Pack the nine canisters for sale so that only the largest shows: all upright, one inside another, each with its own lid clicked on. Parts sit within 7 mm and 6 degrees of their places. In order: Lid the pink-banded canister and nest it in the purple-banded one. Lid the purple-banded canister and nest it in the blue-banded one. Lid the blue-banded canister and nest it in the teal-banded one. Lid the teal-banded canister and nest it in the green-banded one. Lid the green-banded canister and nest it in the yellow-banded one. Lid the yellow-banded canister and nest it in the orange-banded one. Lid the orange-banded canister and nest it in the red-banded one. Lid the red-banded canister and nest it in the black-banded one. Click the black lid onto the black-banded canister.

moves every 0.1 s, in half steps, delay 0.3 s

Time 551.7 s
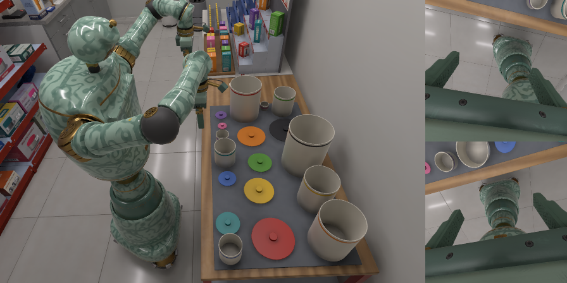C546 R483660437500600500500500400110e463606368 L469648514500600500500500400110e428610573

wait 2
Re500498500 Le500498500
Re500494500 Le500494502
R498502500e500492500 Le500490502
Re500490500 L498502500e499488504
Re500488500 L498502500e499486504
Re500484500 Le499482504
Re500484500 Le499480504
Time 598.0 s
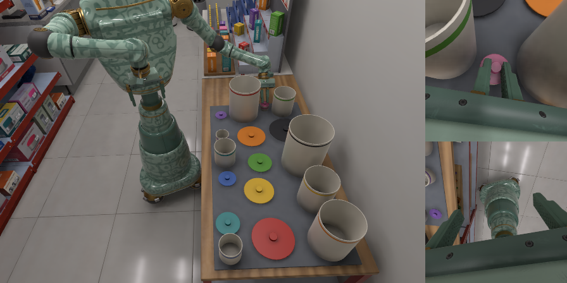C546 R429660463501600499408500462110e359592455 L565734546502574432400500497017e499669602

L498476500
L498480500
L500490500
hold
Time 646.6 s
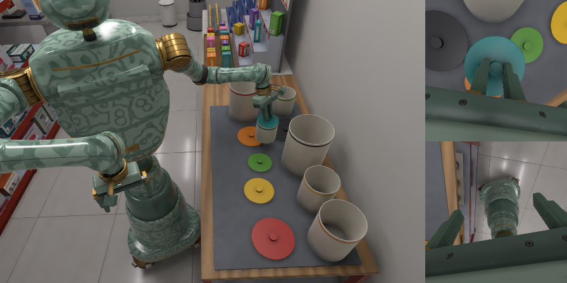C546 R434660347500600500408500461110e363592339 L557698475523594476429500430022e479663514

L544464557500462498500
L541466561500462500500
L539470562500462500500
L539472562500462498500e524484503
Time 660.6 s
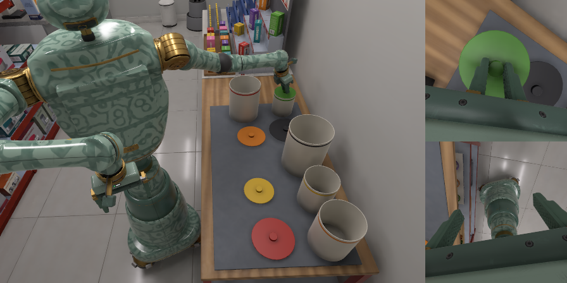C546 R433660347501600500408500461110e363592339 L589710542532594515537502407024e504649512

L498476500
L498474500
hold
L500492500
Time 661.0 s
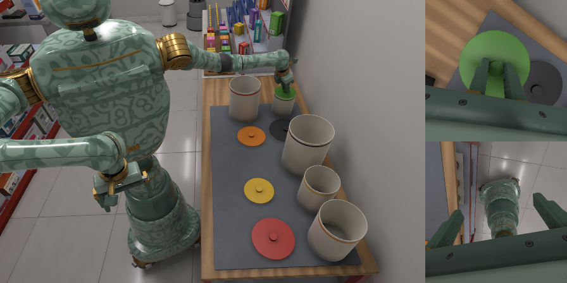C546 R434660347500600499408500461110e363592339 L589709542530594514537502407024e504649513

hold
hold
hold
hold
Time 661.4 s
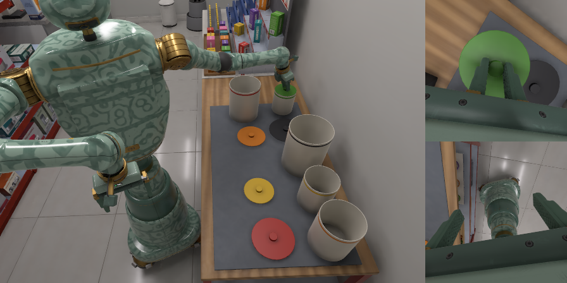C546 R434660347500600499408500461110e363592339 L589706542530594514537502407024e504648514

L498496500
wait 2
L498478491500502500500
L501462480498506500500
L502460455499514498500
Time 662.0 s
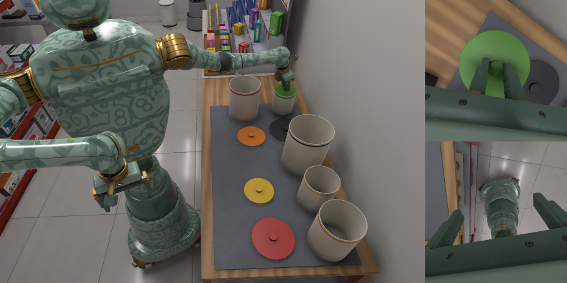C546 R434660347500600499408500461110e363592339 L589706542530594514537502407024e503648514

L505470435499520498500
L505484435500518500500
L504494448500514500500
L501498469498508500500
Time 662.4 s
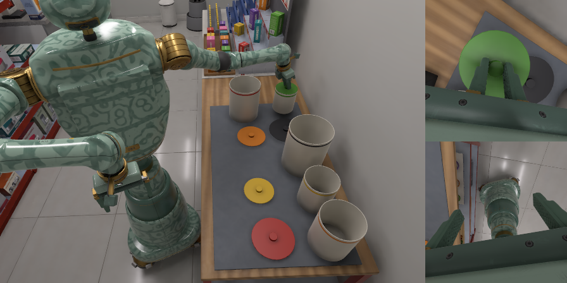C546 R434660347500600499408500461110e363592339 L589700538531594512532501405024e502648515

L498498489498504500500
hold
hold
hold
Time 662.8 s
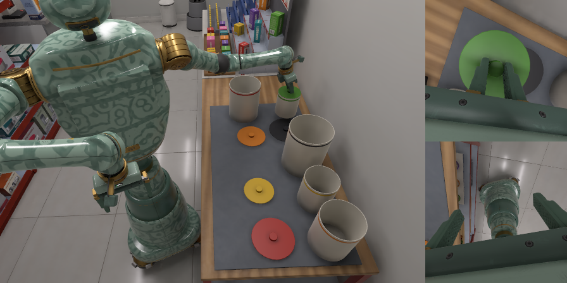C546 R434660347500600500408500461110e363592339 L590699527533594509523501403024e501650514

hold
B503499500
B509497500
B516494500
B521491500
L499494496 B526489500
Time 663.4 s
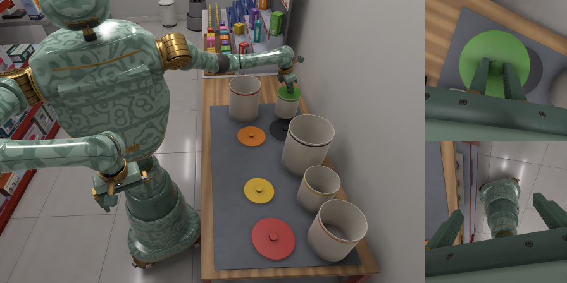C546 R434660347500600499408500461110e363592338 L590699527533594508522501402024e501650513

B529488500
B532487501
B533487501
B532487500
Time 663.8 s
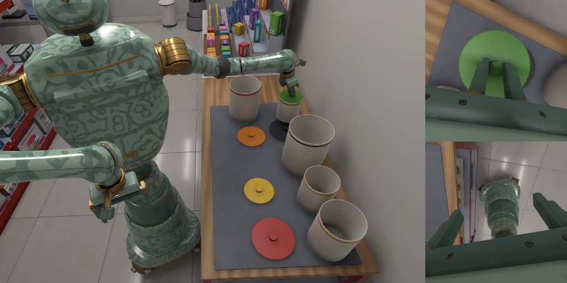C546 R434660338500600499408500461110e363592329 L590699517533594508522501402024e501650504

B530487500
B527488500
B522491500
B517494500
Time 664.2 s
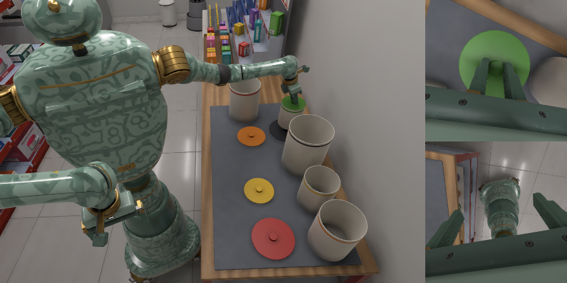C546 R435660323500600500408500461110e363592315 L591699503533594508522501402024e501650490

B511496500
hold
hold
hold
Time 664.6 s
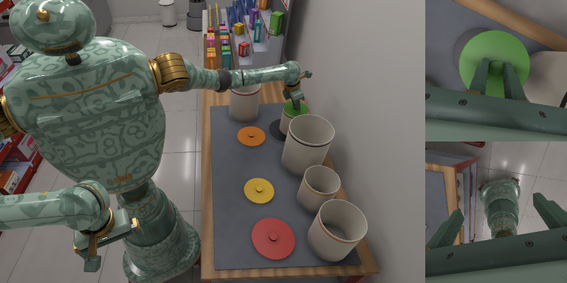C546 R435660313500600500408500461110e364592305 L591699493533594508522501403024e501650480

hold
hold
hold
hold
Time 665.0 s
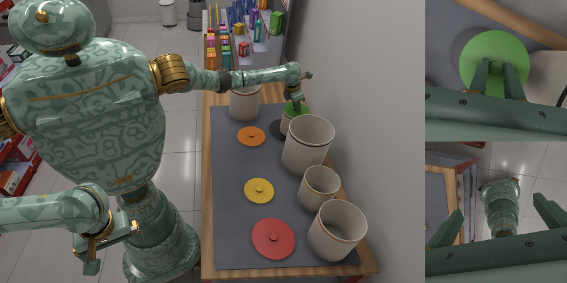C546 R434660312500600499408500461110e364592303 L591699492533594508522501402024e502650479

L494472499
L493444494500502500500
L490416491500504500500
L488400491500504500500
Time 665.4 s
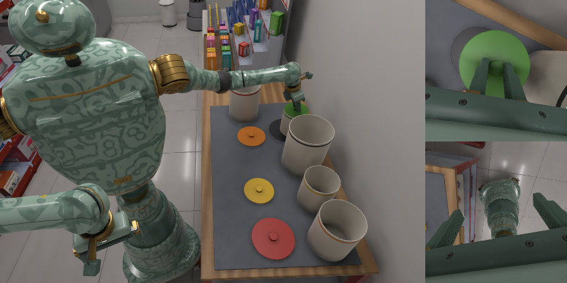C546 R435660312500600500408500461110e364592303 L591699492533594508522501402024e502650479

L486388491500504498500
L484384490500504498500
L484384488500504500500
L485382486500506500500e519466506
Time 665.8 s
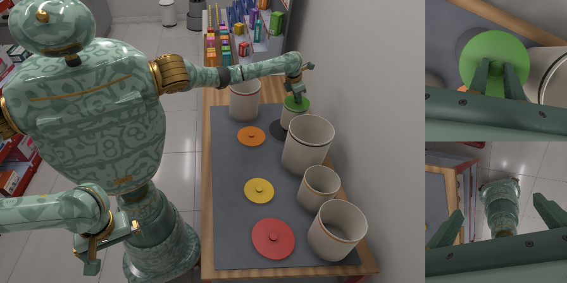C546 R435660312500600500408500461110e364592303 L589684490533594507520501402024e501646482

L476388480500508500500e515470506
L466396470500512500500
L449418455500516500500
L436440440500522500500e474482523
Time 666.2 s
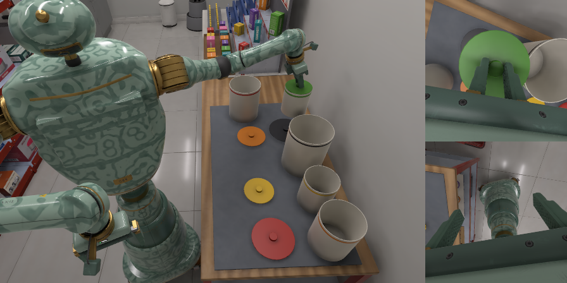C546 R435660312500600499408500461110e364592303 L586660488533594506517500401024e502638486

L427466426500526500500e469496519
L430486414500528500500e467498519
L433496406500528502500e474494516
L441496402498528501500
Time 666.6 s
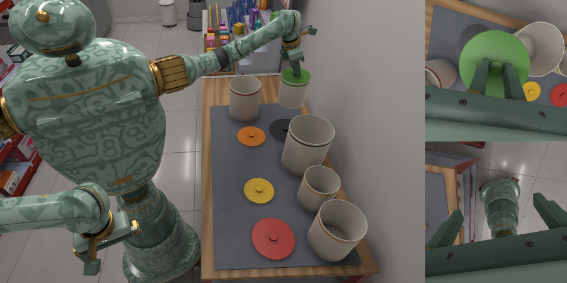C546 R435660312500600499408500461110e364592303 L576643479534594502506500400024e500632490

L452498396498528501500
L466498389498530501500e530496486
L486496386500530500500e554504470
L504496384500530500500e569498459
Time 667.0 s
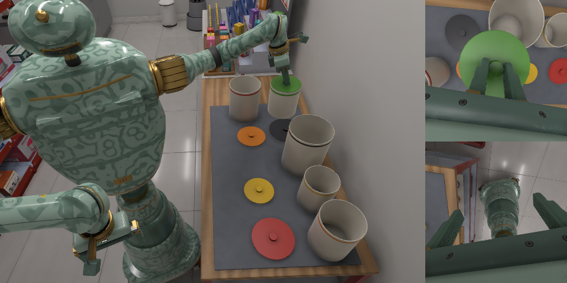C546 R435660312500600499408500461110e364592303 L563641460534594496486500401024e495631493

L524496389500528500500e575490452
L539496396498528500500e575488443
L552500401498528500500e572490437
L563506408500528500500
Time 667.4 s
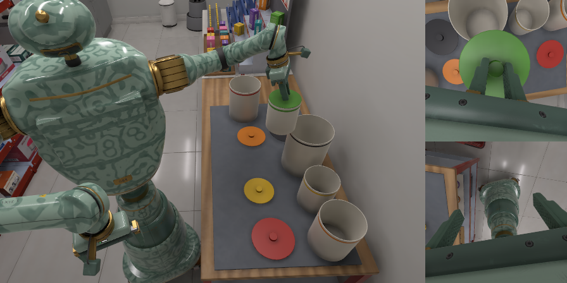C546 R435660312500600499408500461110e364592303 L560641436532594488466500406024e505630488

L569518417500528500500
L573534425499526498500
L571552434499524498500
L566564446499522498500
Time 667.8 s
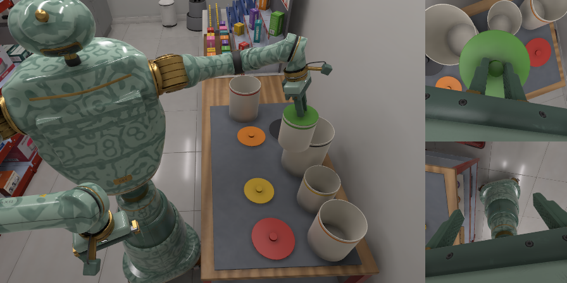C546 R435660312500600499408500461110e364592303 L571643415528594482447499415024e520627475

L560570454499520498500
L552570461499516498500
L542558471498514500500
L531538481500510500500
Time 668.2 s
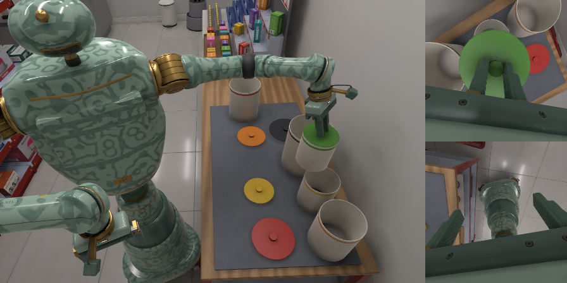C546 R435660312500600499408500461110e364592303 L585654401524594477433499426024e528625465

L516518491
hold
hold
hold
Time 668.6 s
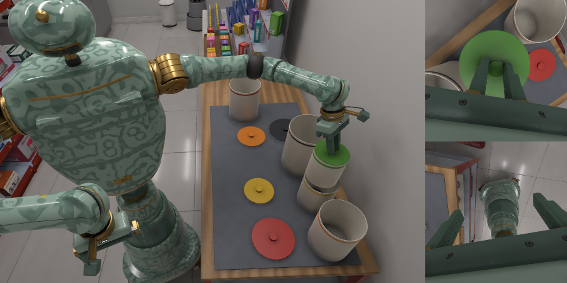C546 R435660312500600499408500461110e364592303 L595667394521594474425499433024e532620459

hold
L502504500500500498500
L501512502
L500522502
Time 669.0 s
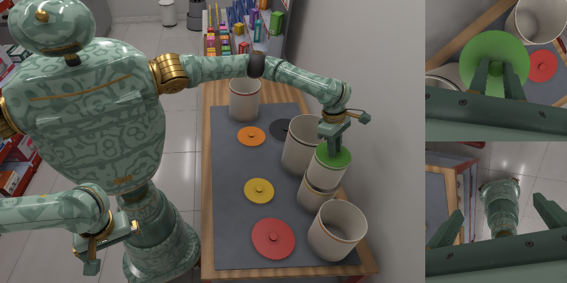C546 R435660312500600499408500461110e364592303 L595668394522594475425499434024e532620458

L500530502
L500544500
L498560500
L498572501
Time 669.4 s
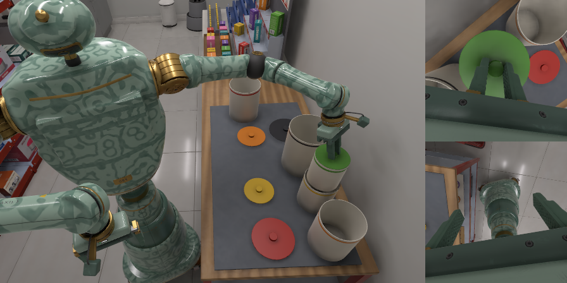C546 R435660312500600500408500461110e364592303 L596672394523594475425500434024e532620458

L498580501
L498582500
L500578502
L500568502
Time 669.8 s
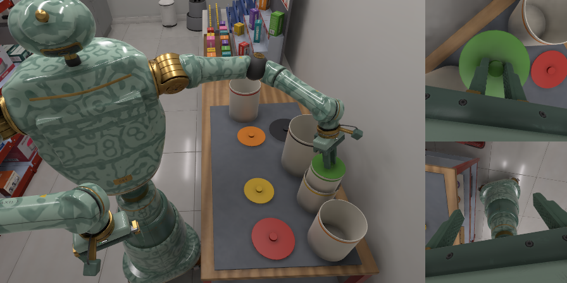C546 R435660312500600499408500461110e364592303 L596686394523594475425500434024e532621458

L498556500
L498540500
L498528500
hold
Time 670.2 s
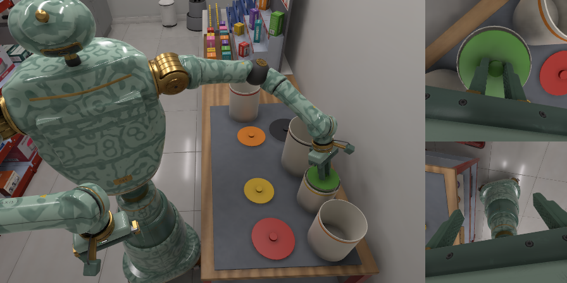C546 R435660312500600499408500461110e364592303 L595702393523594475425500434024e533625454

L498502500
hold
hold
hold
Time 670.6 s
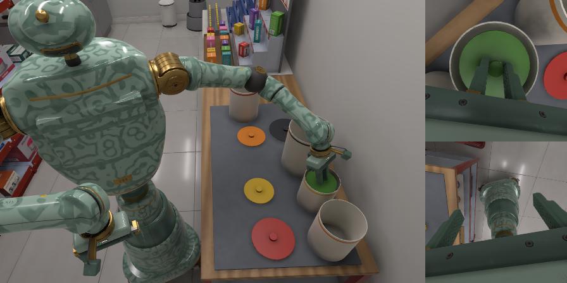C546 R435660312500600499408500461110e364592303 L595708393522594475425500434024e532631452

L498498501
L498500501
hold
L500500502500500500510
L500500500500500500506
L498498500
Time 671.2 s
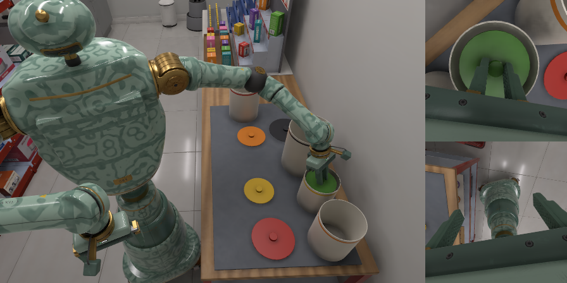C546 R435660312500600500408500461110e364592303 L595709393522594475425500434024e532631452

hold
hold
hold
L498494501
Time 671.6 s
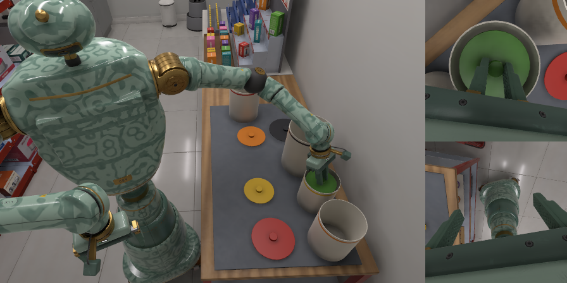C546 R435660312500600500408500461110e364592303 L595709393523594475425500434024e532632452

L497468505500498500500
L494442509500496500512
L483442510500494500500e503438530
L472458514500492502500e490484535
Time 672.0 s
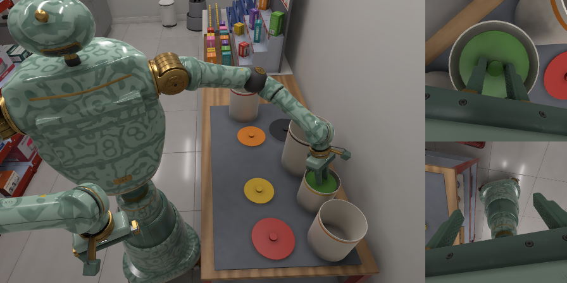C546 R435660312500600500408500461110e364592303 L595708393523594475425500434030e532631452

L471468520500490502500e478514542
L474470525500488500500
L453490534502480500500
L428516545500470500500
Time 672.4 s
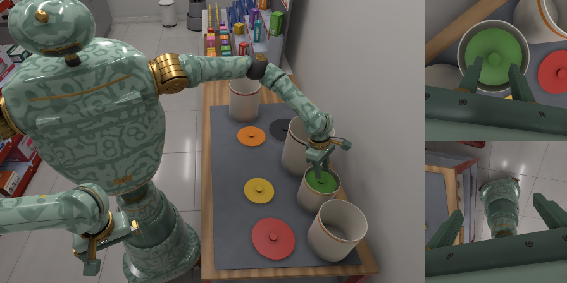C546 R434660312500600500408500461110e364592303 L592698396524594476428500431042e532622458

L415542546500466500500
L413558537500468500500
L416570528500470500500
L420574518500472500500
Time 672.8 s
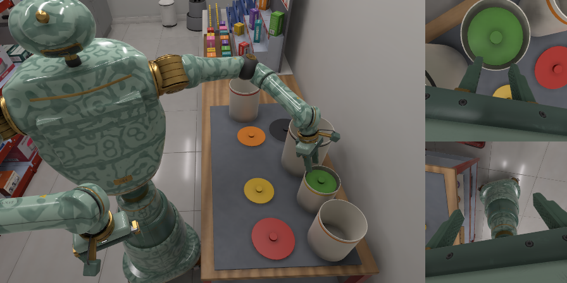C546 R435660312500600500408500461110e363592303 L583696403527594479438500421042e524628469

L420576510500472500500
L419578504500472500500
L422580500500472502500
L423580494500474502500
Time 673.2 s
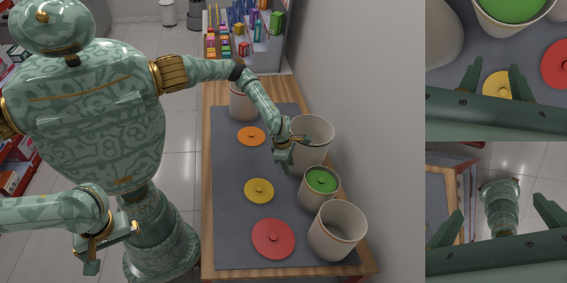C546 R435660312500600500408500461110e364592303 L565709409532594486457501410042e515636477

L432568490500478500500
L443556489498482500500
L465532492498488500500
L484512496
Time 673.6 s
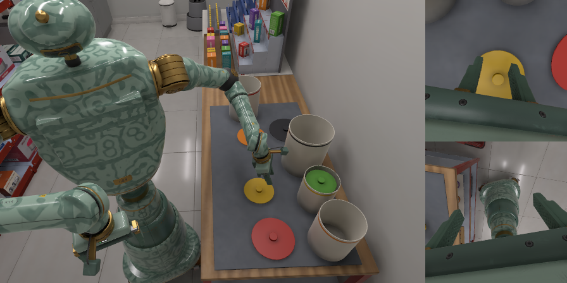C546 R435660312500600499408500461110e364592303 L549726409533594492476501403042e507648476

hold
hold
hold
hold
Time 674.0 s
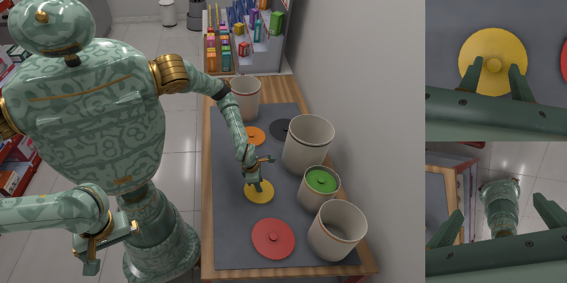C546 R434660312500600499408500461110e364592303 L541734407534594495485500401042e501656473

L501516502
L501530502
L500530500
L498522500
L500514502
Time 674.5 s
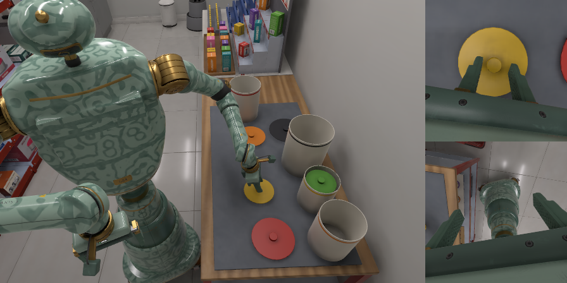C546 R434660312500600500408500461110e364592303 L541735407534594495485500401042e501657473

L500508500
hold
hold
L500498502502500500460
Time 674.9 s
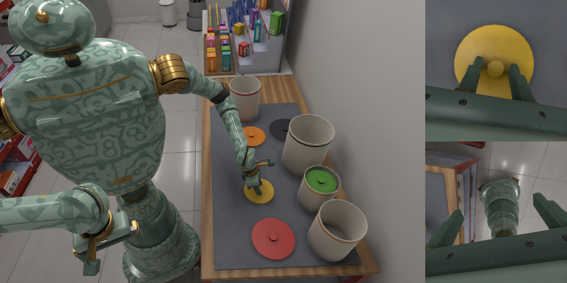C546 R435660312500600500408500461110e364592303 L541740407534594495485500401042e500659472

hold
hold
L498500500
hold
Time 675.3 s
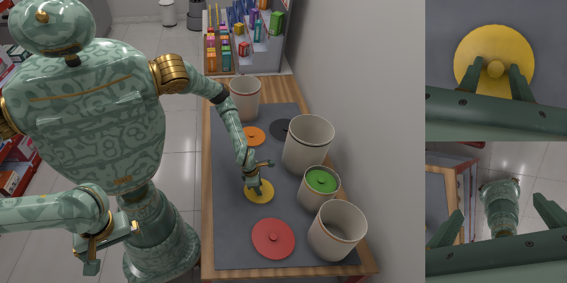C546 R435660312500600500408500461110e364592303 L541741407534594495485501401037e500659471

hold
hold
L502466499
L507432496
L515408487
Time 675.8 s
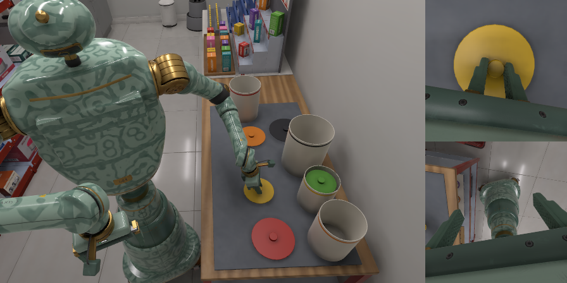C546 R435660312500600500408500461110e364592303 L541741407534594496485501401026e500659471

L525398481
L535392475500500500500
L542398471
L551404467
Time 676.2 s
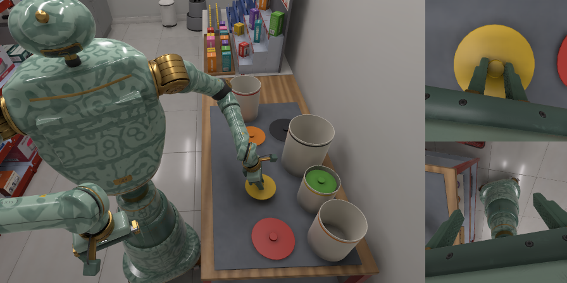C546 R435660312500600500408500461110e364592303 L542729406534594495485501401026e502655473

L562410465
L576426464
L590446467
L600466474
